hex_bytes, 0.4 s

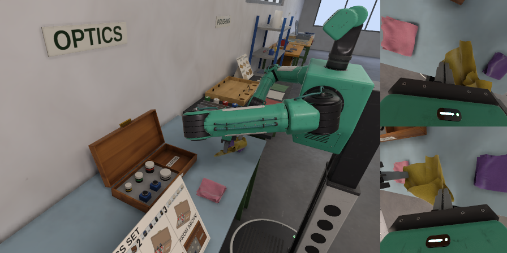R 331 674 1125, -31 92 -23, 24 31 92, 2. L 232 689 1012, 1 100 0, 32 0 95, 2. Base. Camera 829, 3 48 88, 100 -6 0

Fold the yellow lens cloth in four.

A207856A56BD79195BFE59556DF5C67F37FC56DFBE800800800
